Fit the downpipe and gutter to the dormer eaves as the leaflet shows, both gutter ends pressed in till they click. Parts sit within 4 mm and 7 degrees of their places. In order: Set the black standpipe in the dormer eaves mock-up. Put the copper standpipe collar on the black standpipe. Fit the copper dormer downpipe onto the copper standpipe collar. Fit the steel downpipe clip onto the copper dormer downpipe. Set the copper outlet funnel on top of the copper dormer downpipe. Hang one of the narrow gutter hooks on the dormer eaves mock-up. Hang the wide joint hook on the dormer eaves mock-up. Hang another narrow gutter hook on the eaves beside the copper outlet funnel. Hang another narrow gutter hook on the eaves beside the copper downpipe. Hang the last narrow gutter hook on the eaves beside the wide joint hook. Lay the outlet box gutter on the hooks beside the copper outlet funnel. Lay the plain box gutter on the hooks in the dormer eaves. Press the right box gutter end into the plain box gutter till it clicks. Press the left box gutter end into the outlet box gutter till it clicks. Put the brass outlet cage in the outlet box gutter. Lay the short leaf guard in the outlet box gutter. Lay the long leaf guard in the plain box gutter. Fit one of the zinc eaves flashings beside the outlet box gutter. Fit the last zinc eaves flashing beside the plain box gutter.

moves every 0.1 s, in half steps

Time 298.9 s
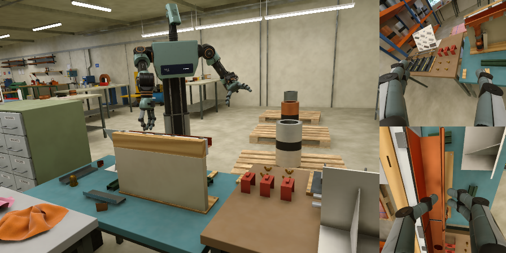C514 R441573556492599487545515588016t500482645i512516646m488516646e430525642 L567550616503539408416551519126t500575645i512426647m488426647e577544747

hold
R489496503503510499500t500497500i500503500m500504500
R478492504505520496500
R465486507508532493500
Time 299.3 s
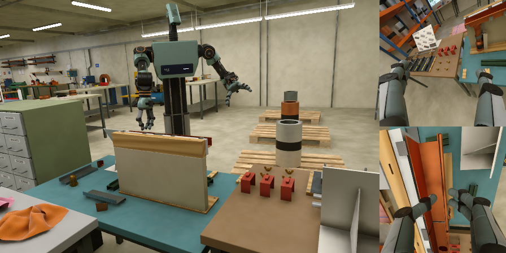C514 R438573556493599490553513584021t500480645i512519646m488519646e428524641 L567550616503539408416551519126t500575645i512426647m488426647e577544747

R455484509512542490500
R448478509515550488500
R444478514515554488500
R440476516517560489500
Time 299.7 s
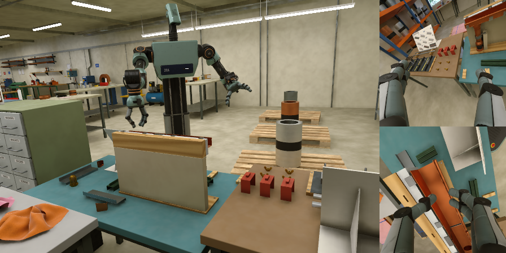C514 R429569558498600500577501564023t500479645i512519646m488520646e421519637 L567550616503539408416551519126t500575645i512426647m488426647e577544747

R441478519519562489500
R440478521519564489500
R438484524519566489500
R434490527520570492500
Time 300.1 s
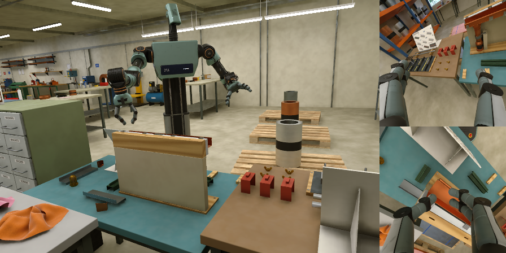C514 R417566562509599512597489522023t500479645i512519646m488520646e411515635 L567550616503539408416551519126t500575645i512426647m488426647e577544747

R435498530519572494500
R433510533520572497500
R433520535519570498500
R431532539517570502500
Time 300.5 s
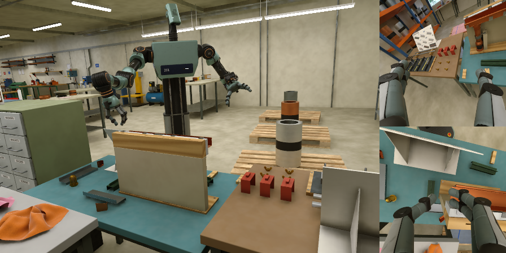C514 R401568569521596518592487463023t500479645i512519646m488520646e400516637 L567550616503539408416552519126t500575645i512426647m488426647e577544747

R428540544516572504500
R425550549517572506500
R418558555517574511500
R417562561516574513500
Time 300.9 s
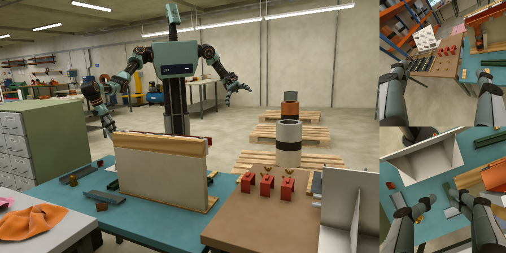C514 R385580579525595517562499421023t500479645i512519646m488520646e388523645 L567549616503539408416552519126t500575645i512426647m488426647e577544747

R414562566513576514500
R418558568512574515500
R419554571512572515500
R422550573512572515500
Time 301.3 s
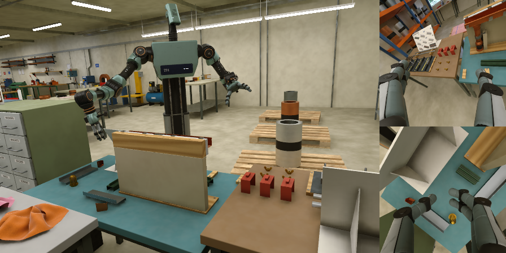C514 R368592593523596514513511401023t500479645i512519646m488520646e374530660 L567549616503539408416552519126t500575645i512426647m488426647e577544747

R424548573511576517500
R430544570510576516500
R436542568508574515500
R443544567508576515500
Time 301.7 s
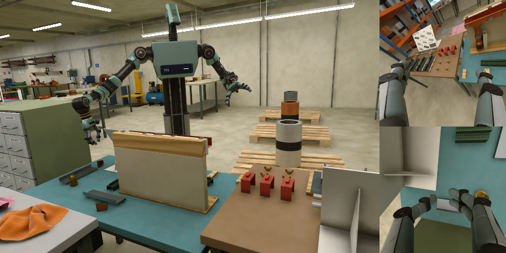C514 R354602606518598509459516410023t500479645i512519646m488520646e362530676 L567549616503539408416552519126t500575645i512426647m488426647e577544747

R449544564505574516500
R454550564502576514500
R462554561500574513500
R467562564498576513500
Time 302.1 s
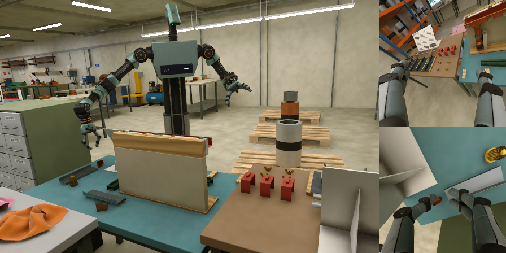C514 R344613619511599503417511445023t500479645i512519646m488520646e355528689 L567549616503539408416552519126t500575645i512426647m488426647e577544747

R473564565495572511500
R479564568491570509500
R483566572490568506500
R489562571488562505500
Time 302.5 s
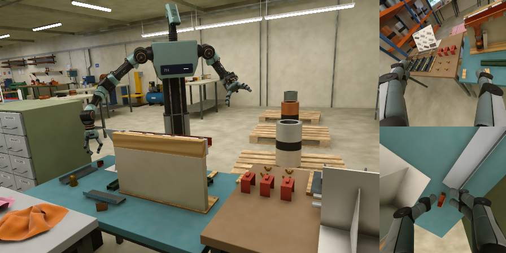C514 R340627633505600493401504491023t500479645i512519646m488520646e352527701 L567549617503539408416552519126t500575645i512426647m488426647e577544747

R491556570489556503500
R495542558490544502500
R496526543493530501500
R499516529496520500500
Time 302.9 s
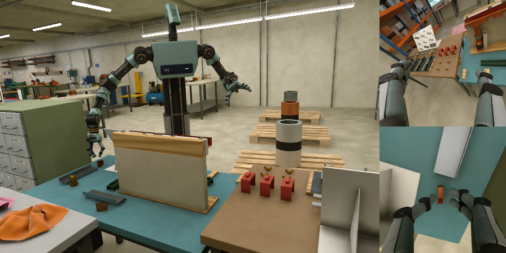C514 R338635643501599486402503519023t500479645i512519646m488520646e352527710 L567549617503539408416552519126t500575645i512426647m488426647e577544747

R501510521497512501500
R501504512497506501500
R500500504500502500500
hold
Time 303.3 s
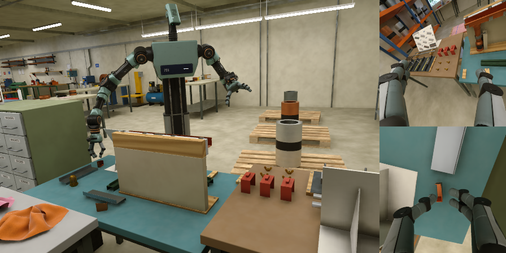C514 R338637645500599486403503523023t500479645i512519646m488520646e352527712 L567549617503539408416552519126t500575645i512426647m488426647e577544747

hold
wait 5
R503498499
hold
hold
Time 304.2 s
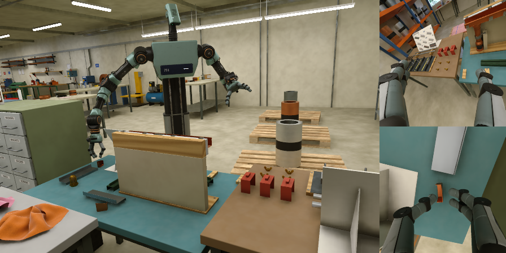C514 R338637645500599486403503523023t500479645i512519646m488520646e352527712 L567549616503539408416552519126t500575645i512426647m488426647e577544747

hold
R505518503t500504500i500496500m500496500
R508538502
R509548500
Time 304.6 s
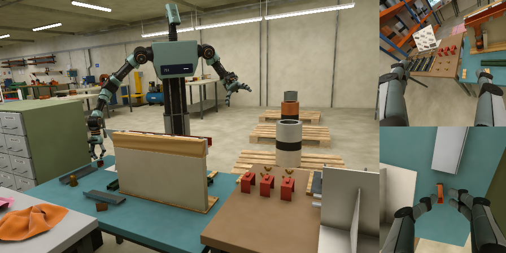C514 R339641645500599486403503523018t500482645i512517646m488518646e355531711 L567549617503539408416552519126t500575645i512426647m488426647e577544747

R504548500t500503499m500499500
R504540502t500509497i500494498m500495498
R501532503t500502499i500499500m500499500
R501516503t500506498i500495499m500496499
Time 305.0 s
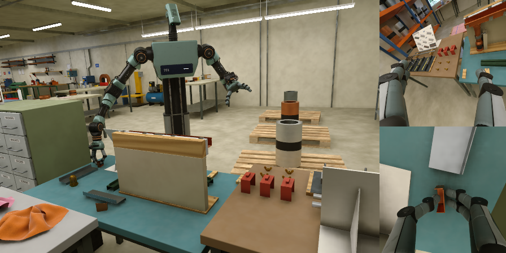C514 R340650645500599486403504523008t500488644i512513645m488514645e362538708 L567549616503539408416552519126t500575645i512426647m488426647e577544747

Rt500496502i500502501m500501501
Rt500496502i500502501m500501501
Rt500500502i500498501m500499501
R500498500t500503501m500497501
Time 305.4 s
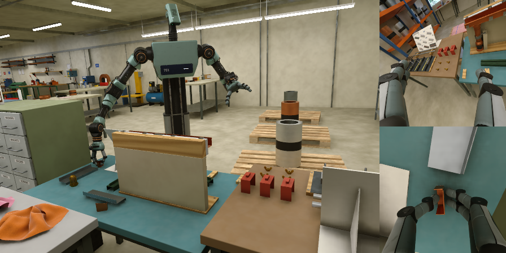C514 R340650645500599486403503523012t500485645i512514646m488515646e362539707 L567549617503539408416552519126t500575645i512426647m488426647e577544747

Rt500505500i500495500m500496500
Rt500505500i500495500m500495500
Rt500505500i500495500m500495500
Rt500505500i500495500m500495500
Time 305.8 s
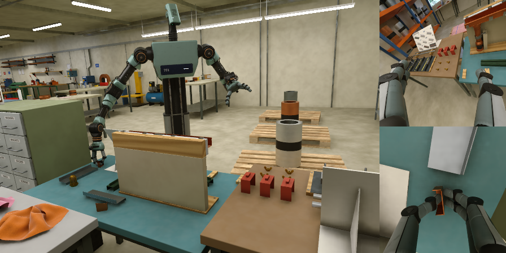C514 R340650644500599486403503523001t500491646i512508647m488510647e362539707 L567549616503539408416552519126t500575645i512426647m488426647e577544747

Ri500496500m500495500
Rt500505497i500496498m500497498
Rt500514492i500489494m500490495
Rt500522486i500483490m500484491
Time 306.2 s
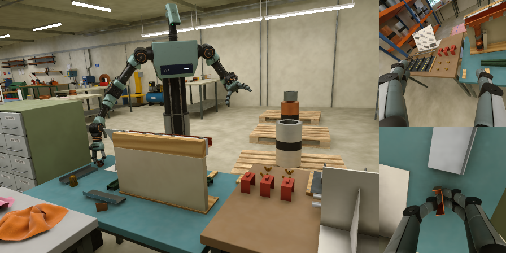C514 R340650645500599486403503523000t500493645i512507647m488508646e362539707 L567549617503539408416552519126t500575645i512426647m488426647e577544747

Rt500524486i500481490m500482491
Rm500482491
Rt500522487
R501496503
R499494502
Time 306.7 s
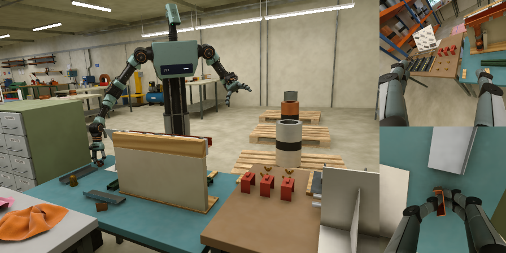C514 R340650645500599486403503523000t500494645i512506646m488507646e362539707 L567549616503539408416552519126t500575645i512426647m488426647e577544747

R499476502
R499458502
R499454502
R501464503
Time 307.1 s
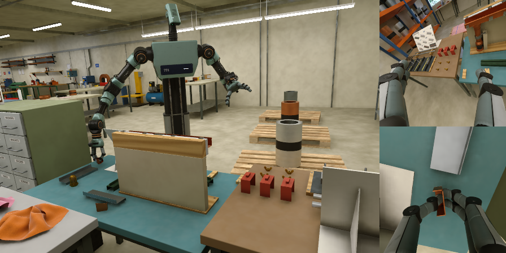C514 R340645645500599486403503523000t500494645i512506646m488507646e357534710 L567549616503539408416552519126t500575645i512426647m488426647e577544747

R502480501498502499500
hold
hold
hold
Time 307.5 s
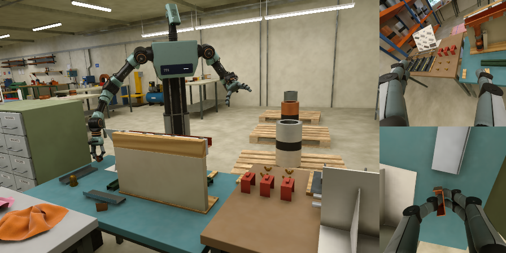C514 R340641644500599485403504524000t500494645i512506646m488507646e356532711 L567549616503539408416552519126t500575645i512426647m488426647e577544747

R499480484504500500500
R499460463510500498500
R497438440514502498500
R498426429518504500500
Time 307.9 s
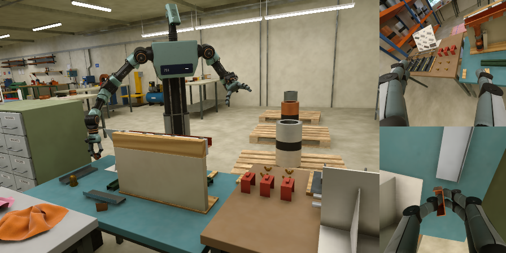C514 R339635638501600491403503525000t500494645i512506646m488507646e354530706 L567549617503539408417552519126t500575645i512426647m488426647e577544747

R510418420515504501500
R528424422511504501500
R558442426504504500500
R580454427503504499500
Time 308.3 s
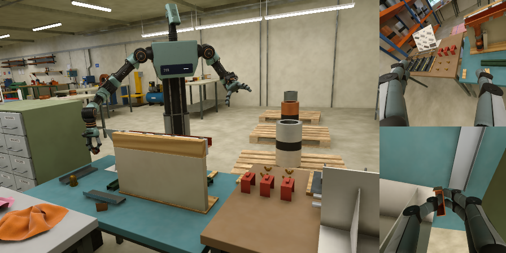C514 R345620621500600499404500528000t500494645i512506646m488507646e356531695 L567549616503539408416552519126t500575645i512426647m488426647e577544747

R590462429502506501500
R593458424500506504500
R588452424497506505500
R581446425495506506500
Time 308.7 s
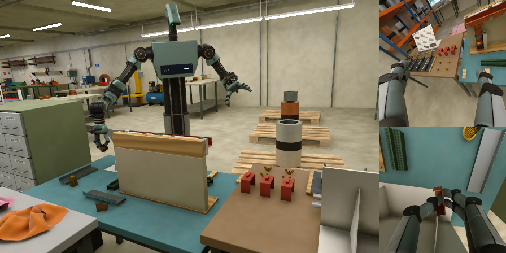C514 R364611606498600499405498532000t500494645i512506646m488507646e367539685 L567549616503539408416552519126t500575645i512426647m488426647e577544747

R579440426495506506500
R578436427493508505500
R574430430493508505500
R572426434493508505500
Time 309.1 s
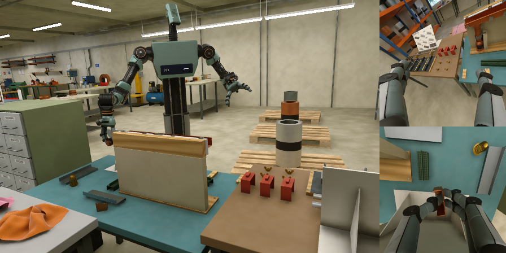C514 R381597588493600494407496538000t500494645i512506646m488507646e380543673 L567549616503539408416552519126t500575645i512426647m488426647e577544747

R571420435493508505500
R569416439491510504500
R569412443491510504500
R568414450492510503500
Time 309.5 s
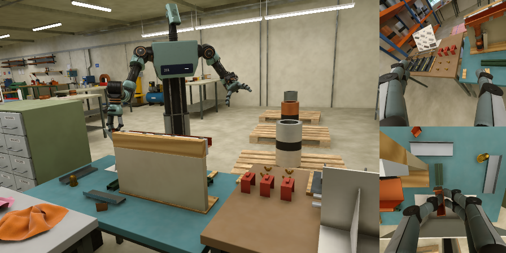C514 R396579575490599489411496544000t500494645i512506646m488507646e394541660 L567550616503539408416552519126t500575645i512426647m488426647e577544747

R571416453494510504500
R569432461496512503500
R569464466501512503500
R558498471504512502500
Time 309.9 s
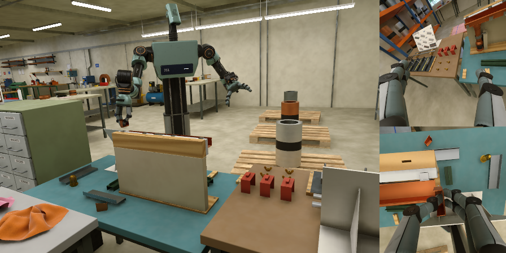C514 R410569567487598489415494552000t500494645i512506646m488507646e408536650 L567550616503539408416552519126t500575645i512426647m488426647e577544747

R532516478504508500500
R506518485
R494514495
hold
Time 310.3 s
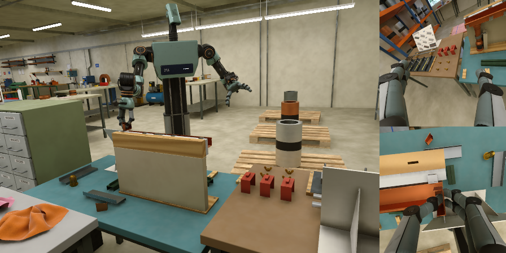C514 R413572564486599491416493554000t500494645i512506646m488507646e413533646 L567550616503539408416551519126t500575645i512426647m488426647e577544747

hold
hold
hold
hold
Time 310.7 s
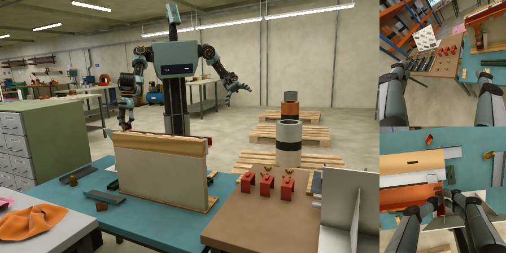C514 R413572564487599491416494554000t500494645i512506646m488507646e413533647 L567550616503539408416551519126t500575645i512426647m488426647e577544747

hold
Ri500481490m500481490
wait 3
R496502498499500502500
R494508495500500504500
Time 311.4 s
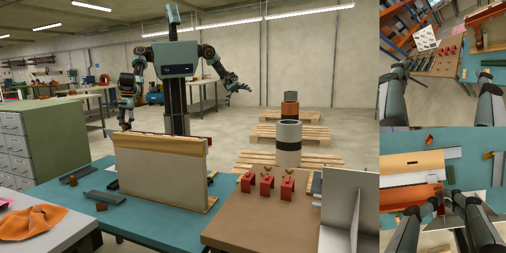C514 R412572564486599490416493554000t500494645i512506646m488507646e413533646 L567550616503539408416551519126t500575645i512426647m488426647e577544747

R494510495
R496510498
R497510501
R499510502
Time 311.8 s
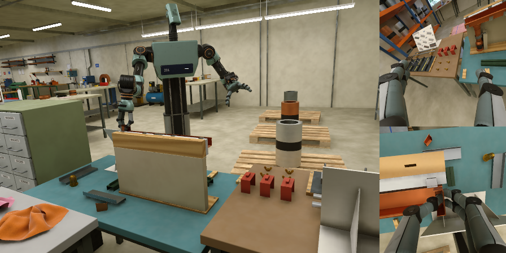C514 R412575562485598491416492554000t500494645i512506646m488507646e413532646 L567550616503539408416551519126t500575645i512426647m488426647e577544747

R499506502
hold
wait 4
R498498504
hold
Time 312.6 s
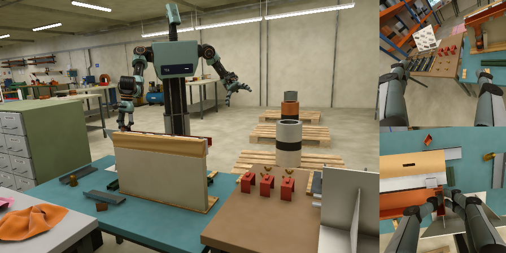C514 R411576563485598491416492554000t500494645i512506646m488507646e413532646 L567550616503539408416551519126t500575645i512426647m488426647e577544747

hold
hold
R498506504
R498514504
R499516502499500502500
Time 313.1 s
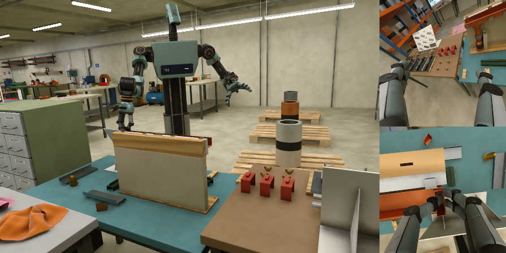C514 R411578563485598490416492554000t500494644i512506646m488507646e413533647 L567549617503539408416551519126t500575645i512426647m488426647e577544747

R499516502t500516492i500485493m500486493
Rt500506498i500495498m500495498
Rt500499500i500501500m500501500
Rt500498500i500502500m500502500
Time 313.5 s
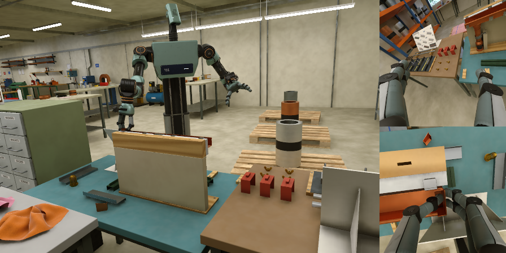C514 R411579563484598490416492554000t500493645i512507647m488508646e414533647 L567550616503539408416551519126t500575645i512426647m488426647e577544747

Rt500498500m500502500
hold
R499500502
R498506504m500499500
R496514503
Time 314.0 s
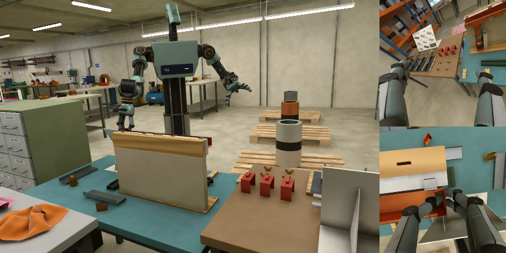C514 R411580562484598490416492554000t500492645i512509647m488510646e414533647 L567549616503539408416551519126t500575645i512426647m488426647e577544747

R495520504t500499500
R495526504t500498500i500500499
R495530504m500498499
R495530504t500497501
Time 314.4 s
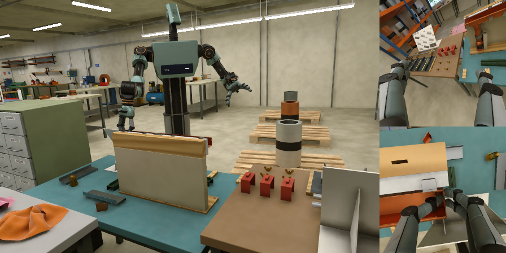C514 R411583562484598490416492554000t500493643i512509646m488510646e414534647 L567550617503539408416551519126t500575645i512426647m488426647e577544747

R498518504t500496502m500498499
Rm500498499
R498502504m500497499
R498496504t500493503i500497500m500501500
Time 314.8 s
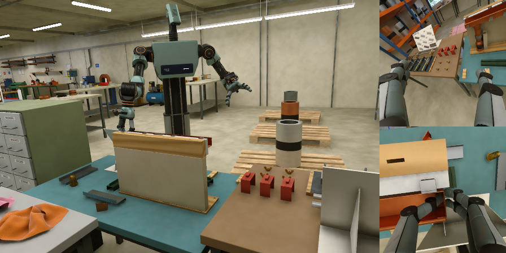C514 R411584563484598490416492554000t500493643i512510646m488510646e414534647 L567549617503539408416551519126t500575645i512426647m488426647e577544747

R499496502t500494503i500497501
Rt500496502i500497501
Ri500496501
R501498503t500503499i500497498m500497499
